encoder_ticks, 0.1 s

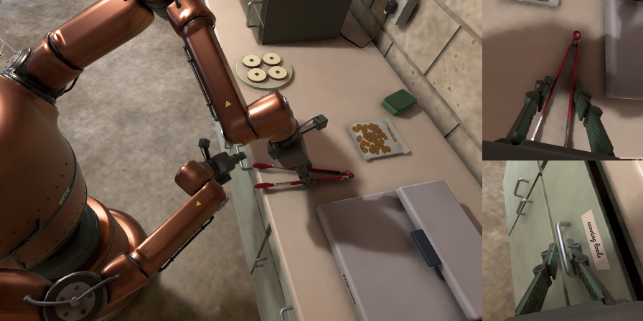R joints 83 -2 -70 58 -106 33 -69, 526 444 769, 15 78 -60, 56 43 70, 20. L joints -53 147 56 97 87 -57 81, 748 388 930, 44 24 -87, 46 -89 -1, 46. Torso joints 252. Camera 713 -62 1586, -18 52 -84, 91 41 6
2998,2022,1252,2706,839,2428,1258,20,1443,3719,2681,3151,3036,1403,2974,46,252

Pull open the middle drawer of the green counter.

2997,2017,1252,2699,838,2423,1256,0,1436,3718,2685,3147,3032,1407,2974,10,252
